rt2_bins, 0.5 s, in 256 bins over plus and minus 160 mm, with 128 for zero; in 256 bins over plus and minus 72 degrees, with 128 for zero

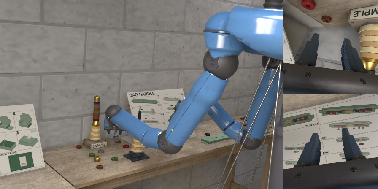R 536 -164 151, 61 -7 -79, 13 99 1, 43. L 692 110 97, 56 -55 -62, 70 71 0, 45. Base. Camera -514 1198 622, 68 -71 -20, -71 -70 8

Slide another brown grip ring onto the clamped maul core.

0 141 43 114 129 131 97 139 168 74 100 129 128 120 134 128 128 128
